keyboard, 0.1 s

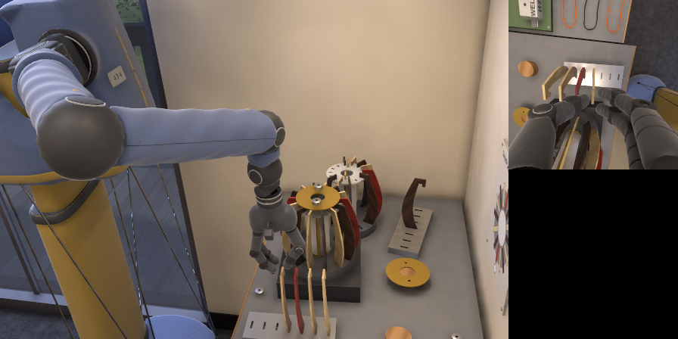R -19 836 976, 5 100 0, -98 5 19, 11, tips 0 -18 177, 15 17 178, -15 16 178. Base. Camera 1071, -5 51 86, 100 10 0

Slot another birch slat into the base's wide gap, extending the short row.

> a1 f8
